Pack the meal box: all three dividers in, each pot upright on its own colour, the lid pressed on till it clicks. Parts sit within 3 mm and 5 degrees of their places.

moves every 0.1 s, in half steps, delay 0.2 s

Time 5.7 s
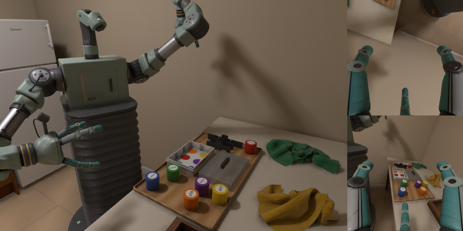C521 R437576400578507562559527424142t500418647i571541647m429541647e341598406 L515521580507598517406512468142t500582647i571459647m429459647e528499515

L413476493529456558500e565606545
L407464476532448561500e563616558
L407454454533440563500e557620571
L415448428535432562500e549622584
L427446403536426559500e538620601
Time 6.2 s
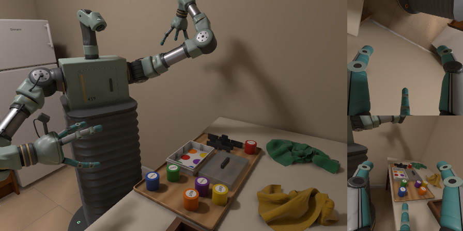C521 R437576400578507562559527424142t500418647i571541647m429541647e341598406 L499517580468590531417490445142t500582647i571459647m429459647e541519524

L446450379539420556500e526612614
L469464358541416549500e513602625
L493482343544412542500e498584632
L515508338547410532500e486570639
L537534342549412523500e473546639
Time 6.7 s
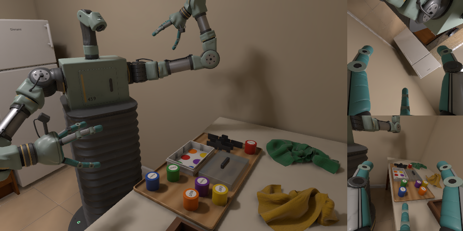C521 R437576400578507562559527424142t500418647i571541647m429541647e341598406 L486507558424561522461485409142t500582647i571459647m429459647e546540547

L555560355552414514500e463526636
L568584376553420507500e457504630
L575604401557426499500
L579614429557434493500
L576618456555442489500
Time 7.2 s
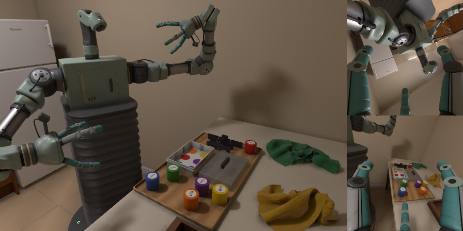C521 R437576400578507562559527424142t500418647i571541647m429541647e341598406 L496518526412547490522520405142t500582647i571459647m429459647e539546573

L570614482553450488500
L562606501550458486500e456452560
L552592515546466486500e460452548
L540576522540474486500
L530560523532480489500
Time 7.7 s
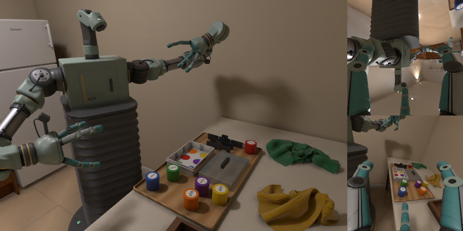C521 R437576400578507562559527424142t500418647i571541647m429541647e341598406 L511540521421558480553548430142t500582647i571459647m429459647e529538589

L520542520523486492500
L512524515
L503510509508496497500
L499502504
hold
